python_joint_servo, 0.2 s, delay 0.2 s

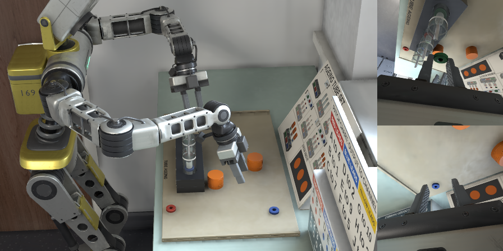R joints 95 55 -99 86 -101 72 -132, 563 -344 111, 33 -8 -94, 25 97 0, 47. L joints 92 10 -83 92 87 -69 11, 439 -119 181, 16 -46 -87, 95 31 0, 27. Torso joints 417. Base. Camera 408 -1763 1214, 0 84 -55, 100 -3 -3
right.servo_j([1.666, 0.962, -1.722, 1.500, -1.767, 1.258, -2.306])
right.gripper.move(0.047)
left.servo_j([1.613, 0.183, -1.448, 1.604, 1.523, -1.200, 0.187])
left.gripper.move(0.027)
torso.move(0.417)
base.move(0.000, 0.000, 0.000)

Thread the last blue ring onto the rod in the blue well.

right.servo_j([1.545, 0.778, -1.710, 1.041, -1.743, 1.100, -2.501])
left.servo_j([1.628, 0.259, -1.462, 1.745, 1.526, -1.192, 0.257])
left.gripper.move(0.023)
torso.move(0.416)
